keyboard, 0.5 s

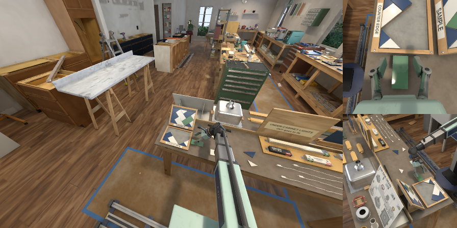R 209 815 606, -63 76 17, 25 -1 97, 66. Base. Camera 1685, 0 66 75, 100 0 0

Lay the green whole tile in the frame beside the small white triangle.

> d9 f6 s3 e2
